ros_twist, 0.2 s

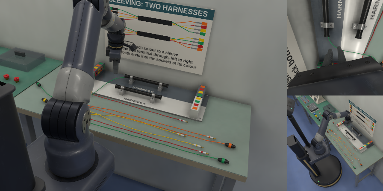R 592 163 80, 7 5 -100, -90 -42 -9, 18. Base. Camera -381 -430 691, 76 34 -55, 44 -89 6

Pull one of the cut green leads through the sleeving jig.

twist: {linear: {x: -0.115, y: 0.141, z: 0.043}, angular: {x: -0.17, y: 0.17, z: 0.79}}
gripper: {position: 0.018}
cmd_vel: {linear: {x: 0.000, y: 0.000}, angular: {z: 0.00}}
